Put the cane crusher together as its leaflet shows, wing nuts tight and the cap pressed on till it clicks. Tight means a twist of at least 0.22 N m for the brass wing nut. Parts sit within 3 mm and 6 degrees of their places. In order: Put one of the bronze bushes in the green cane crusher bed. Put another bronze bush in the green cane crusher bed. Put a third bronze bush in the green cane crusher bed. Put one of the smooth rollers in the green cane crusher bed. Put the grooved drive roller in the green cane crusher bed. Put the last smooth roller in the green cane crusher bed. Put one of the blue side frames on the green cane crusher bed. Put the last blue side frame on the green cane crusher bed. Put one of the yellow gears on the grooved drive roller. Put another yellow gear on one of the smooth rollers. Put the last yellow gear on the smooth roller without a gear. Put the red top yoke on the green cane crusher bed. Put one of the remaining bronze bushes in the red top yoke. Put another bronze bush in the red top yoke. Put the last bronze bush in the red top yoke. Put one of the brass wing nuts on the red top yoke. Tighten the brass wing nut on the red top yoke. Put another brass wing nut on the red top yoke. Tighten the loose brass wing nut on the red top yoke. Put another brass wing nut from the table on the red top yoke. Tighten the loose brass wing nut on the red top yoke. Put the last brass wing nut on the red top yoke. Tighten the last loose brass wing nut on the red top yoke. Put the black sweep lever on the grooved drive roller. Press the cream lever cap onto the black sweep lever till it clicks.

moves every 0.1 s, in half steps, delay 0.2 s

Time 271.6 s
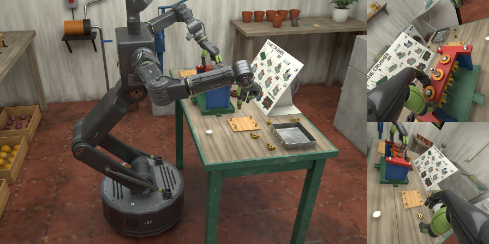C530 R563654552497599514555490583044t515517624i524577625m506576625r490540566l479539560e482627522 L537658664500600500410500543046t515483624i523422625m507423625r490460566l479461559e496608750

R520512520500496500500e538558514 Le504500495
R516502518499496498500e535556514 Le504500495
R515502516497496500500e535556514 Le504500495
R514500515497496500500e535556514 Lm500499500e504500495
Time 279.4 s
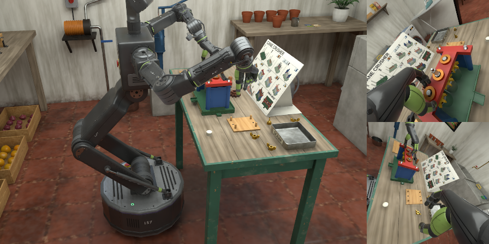C530 R558636547500600501543499590044t515517624i524577625m506576625r490540566l479539560e488627524 L537658664500600500410501543045t515483624i523423625m506423626r490460566l479461559e496608750

hold
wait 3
R496500501 Li499499500m500499501
hold
R497498500
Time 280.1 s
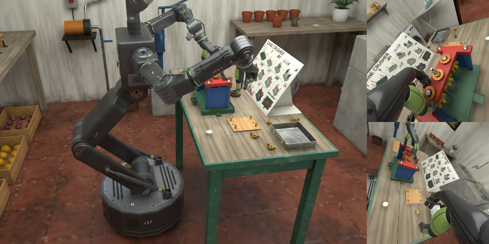C530 R558636547500600500543500590044t515517624i524577625m506576625r490540566l479539560e488627524 L537658664500600500410500543046t515483624i524423625m506423625r490460566l479461559e496608750

hold
Li501500500
Rt500501500i500499500m500498500
R502488506t500505500i500495500m500495500 L498488504
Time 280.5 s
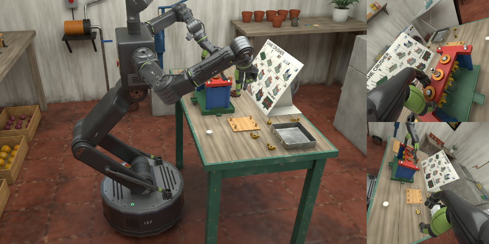C530 R558636547500600500543500590044t515517624i524577625m506576625r490540566l479539560e488627524 L537658664500600500410500543046t515483624i523422625m506423625r490460566l479461559e496608750

R507472510500502500500m500495500 L498470504i500501500
R527486522500506500500t500505500i500495500m500495500e524490512 L497450522500504500500m500501499
R553524538500510500500t500501500i500499500m500499500e525492514 L493442550500510500500
R566550548500514500500t500508498i499496499m500496498r500500498l500500499 L491448577500518500500
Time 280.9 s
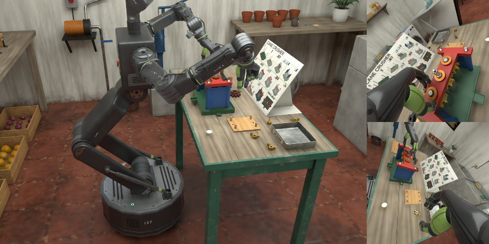C530 R561634549500600500545500589035t515522624i524572625m506571625r490540566l479539560e491626526 L537653666500600500410500544046t515483624i524423625m506422626r490460566l479461559e494605751

R567562550499514498500t499500500i499500500m500499500r500500499l500500499 L490464593500522500500
R558570544499514498500t500507499i499496500m500496499r500500499 L489474598500524500500
R548578534500512500500t501512497i500494499m500494498r500500497l500500497 L487478600498524501500
R532582523t500503500i500499500m500499500r500500501l501500500 L486476598500524500500
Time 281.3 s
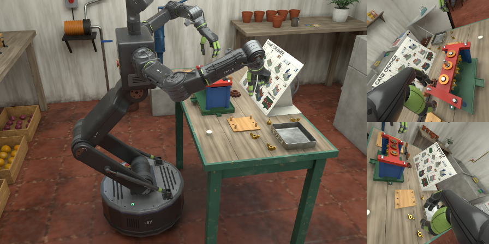C530 R576647559499600500553501584029t515525624i523570625m506569625r490540565l479539559e497627529 L535644685500600500418500557045t515483624i524423625m506423625r490460566l479461559e480609766

R519584516500502497500t500495501i501502500m500503501l500500501 L487476600500524500500e437522542
R509584508t499491502r500500502 L487478600500524500500e441518534
R500584503l500500501 L489478601500524500500
R497584502 L489478601500524500500
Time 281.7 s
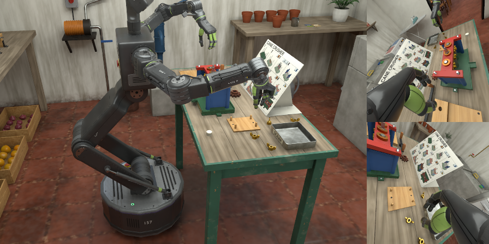C530 R581665562500600500556500583027t515526624i524569625m506569625r490540566l479539559e498631529 L532640706500600500429501571045t515483624i524423625m506423625r490460566l479461559e466615776

R497586500 L489478601500524500500
R498574501 L489480601501524502500
R497558500 L489484598501524502500
R496534501 L490500573502518499500e482502506
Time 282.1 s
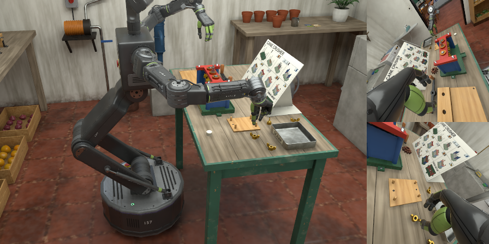C530 R581684562500600500556500583030t515524624i524569625m506569625r490540566l479539559e497635528 L530635728500600499443501582045t515483624i524423625m506423625r490460566l479461559e458619780

R497512502 L493522538502510499500
L497526512
hold
hold
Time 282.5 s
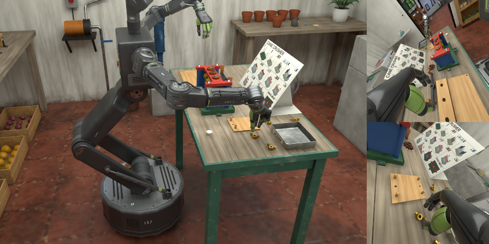C530 R581688563500600500556500583030t515524624i524569625m506569625r490540566l479539559e497636528 L528638739500600500451501587045t515483624i524423625m506423625r490460566l479461559e455620781

hold
hold
hold
hold
L497500500
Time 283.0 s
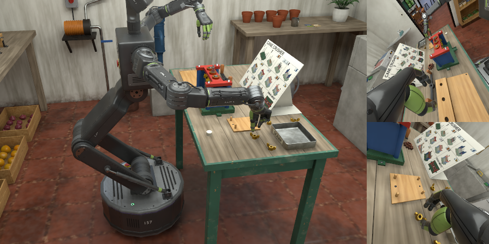C530 R581688563500600500556500583030t515524624i524569625m506569625r490540566l479539559e497636529 L528639738500600500451500587045t515483624i524423625m506423625r490460566l479461559e455620781

hold
L497498500
hold
R497498500
R499502498
R500514500500502500500
R501526502
R501534502
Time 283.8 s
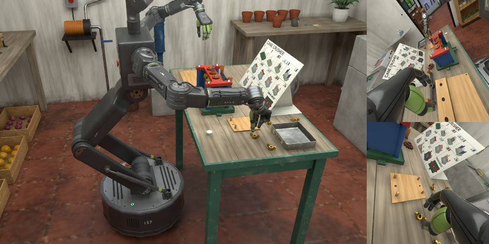C530 R582690562500600500556500583030t515524624i524569625m506569625r490540566l479539559e497636529 L528639738500600500451500587045t515483624i524423625m506423625r490460566l479461559e455620781

R500534500
R499532498
R497526500
R498512501
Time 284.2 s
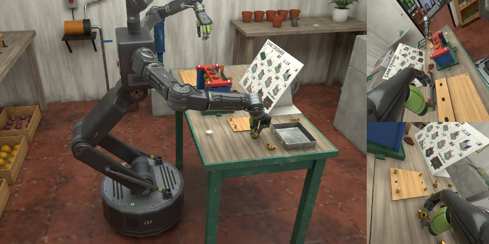C530 R582698562500600500557500582030t515524624i524569625m506569625r490540566l479539559e498638529 L528639738500600500451500587045t515483624i524423625m506423625r490460566l479461559e455620781

hold
hold
Rt500505500i500496500m500496500
hold
Rt500505500m500495500
